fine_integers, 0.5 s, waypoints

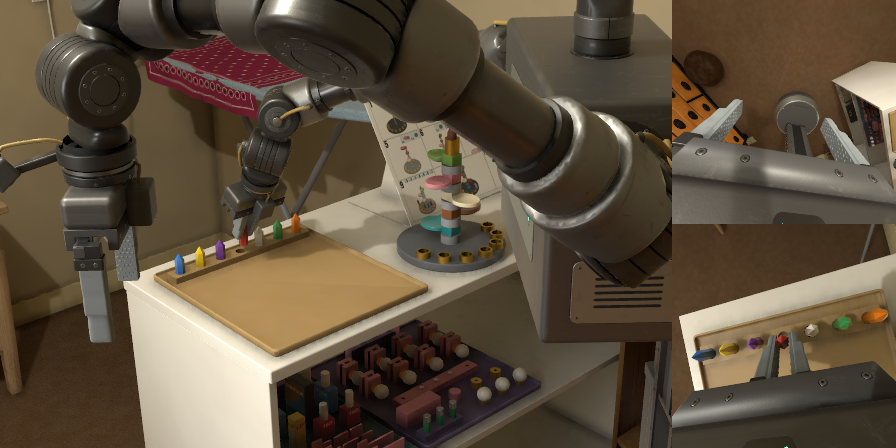R 549 -703 846, 30 -36 -88, -77 -64 0, 14. L 547 286 1221, 0 0 -100, 0 -100 0, 110. Camera 310 1188 1688, 3 -91 -40, -100 -2 -3
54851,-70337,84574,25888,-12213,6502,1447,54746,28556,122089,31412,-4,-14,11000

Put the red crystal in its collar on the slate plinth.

37853,-68342,86386,21111,-18070,5296,0,54728,28545,122104,31411,13,-10,11000
